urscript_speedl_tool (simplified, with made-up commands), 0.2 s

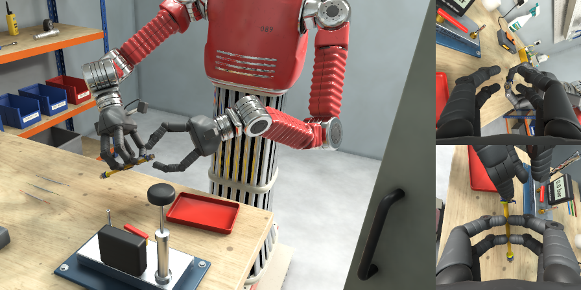R -175 449 715, 37 74 -56, -33 -45 -83, 0, tips 18 -9 128, 18 7 128, -18 8 128, -18 -8 128. L -117 402 706, -90 31 -30, -42 -82 39, 28, tips 18 22 147, 18 -21 147, -18 -23 147, -18 22 147. Camera 537, 2 46 89, 100 -5 0

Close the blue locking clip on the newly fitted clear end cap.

right: speedl(in_tool([0.000, 0.000, 0.000, 0.00, 0.00, 0.00]), a=5)
right: rq_move(255)
right: set_thumb([0.000, 0.000, 0.000])
right: set_index([0.000, 0.000, 0.000])
right: set_middle([0.000, 0.000, 0.000])
right: set_ring([0.000, 0.000, 0.000])
left: speedl(in_tool([0.002, -0.008, 0.002, 0.26, -0.02, -0.67]), a=5)
left: rq_move(182)
left: set_thumb([0.000, 0.000, 0.000])
left: set_index([0.000, 0.000, 0.000])
left: set_middle([0.000, 0.000, 0.000])
left: set_ring([0.000, 0.000, 0.000])
